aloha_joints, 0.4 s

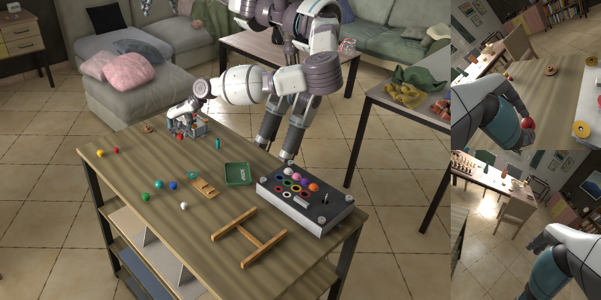R joints 115 98 -62 138 -98 99 -119, 419 -460 1312, -1 0 -100, 90 -44 -1, 119, tips 21 -14 152, 30 130 154, 6 130 155. L joints 110 43 -111 110 59 -40 43, 684 43 974, 1 0 -100, -76 65 -1, 11, tips 21 -35 153, 24 -79 155, 9 -54 87. Torso joints 518. Base. Camera 1390 1165 1862, -52 -61 -60, -76 65 0
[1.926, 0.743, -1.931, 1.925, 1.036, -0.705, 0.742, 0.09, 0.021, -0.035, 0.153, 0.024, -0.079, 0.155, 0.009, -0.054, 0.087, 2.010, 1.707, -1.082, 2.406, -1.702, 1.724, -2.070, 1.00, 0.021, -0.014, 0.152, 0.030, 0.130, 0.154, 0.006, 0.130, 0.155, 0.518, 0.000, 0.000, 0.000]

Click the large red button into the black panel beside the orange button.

[2.036, 0.930, -1.968, 2.012, 1.218, -0.694, 0.531, 0.00, 0.022, -0.046, 0.150, 0.025, -0.068, 0.152, 0.009, -0.054, 0.081, 2.013, 1.708, -1.078, 2.405, -1.699, 1.727, -2.071, 1.00, 0.021, -0.014, 0.152, 0.030, 0.130, 0.154, 0.006, 0.130, 0.155, 0.517, 0.000, 0.000, 0.000]
